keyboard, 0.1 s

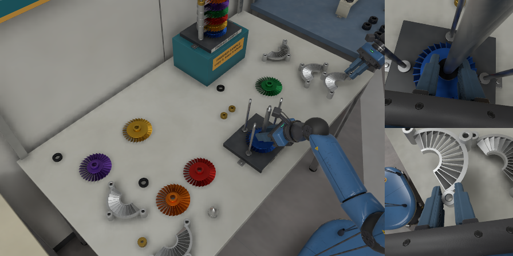R 628 922 1007, -65 71 -27, -38 0 92, 20. L 243 939 716, -51 71 48, 69 0 73, 30. Base. Camera 1004, -1 78 62, 100 1 0

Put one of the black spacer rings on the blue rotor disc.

R> x20 L> z19
